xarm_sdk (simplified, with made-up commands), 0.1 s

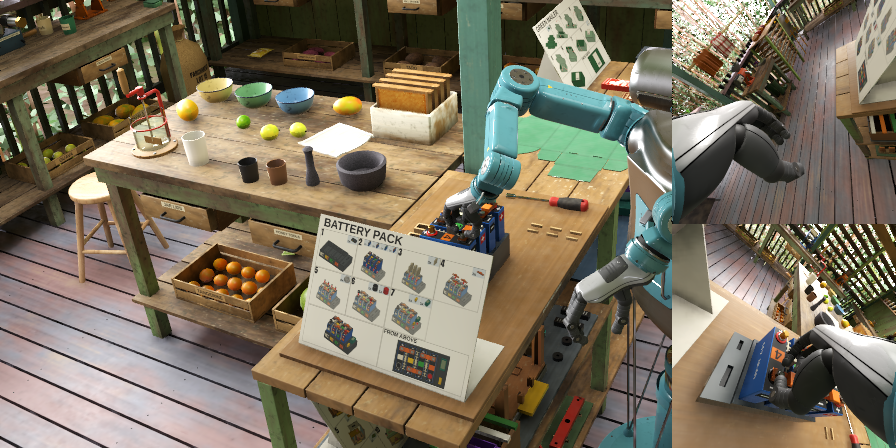R 523 -148 1036, 0 0 -100, 52 -85 0, 8, tips 16 30 107, 19 62 108, 7 44 68. L 449 431 1195, 0 0 -100, -100 -1 0, 43, tips 15 -18 125, 21 -76 126, 5 -76 126. Base. Camera 882 1382 2036, -4 -86 -51, -98 12 -12
right.set_servo_cartesian([523.3, -147.8, 1036.3, -179.9, 0.0, 31.6])
right.set_gripper_position(71)
right.move_thumb(16.1, 30.2, 106.8)
right.move_index(18.6, 62.5, 108.2)
right.move_middle(6.6, 43.8, 68.1)
left.set_servo_cartesian([449.2, 431.3, 1195.4, -179.8, 0.1, -89.6])
left.set_gripper_position(379)
left.move_thumb(15.4, -17.7, 124.7)
left.move_index(21.1, -75.5, 125.7)
left.move_middle(4.8, -75.6, 125.9)
base.move(0.0, 0.0, 0.0)

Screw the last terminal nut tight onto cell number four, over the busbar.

right.set_servo_cartesian([523.4, -147.8, 1042.3, -179.9, -0.1, 31.6])
right.set_gripper_position(68)
right.move_thumb(17.0, 30.8, 106.8)
right.move_index(18.7, 63.2, 108.2)
right.move_middle(6.6, 44.2, 72.4)
left.set_servo_cartesian([449.1, 431.3, 1195.3, -179.8, 0.1, -89.6])
left.move_thumb(15.3, -17.9, 124.8)
left.move_index(21.0, -75.6, 125.6)
base.move(0.1, 0.0, 0.0)
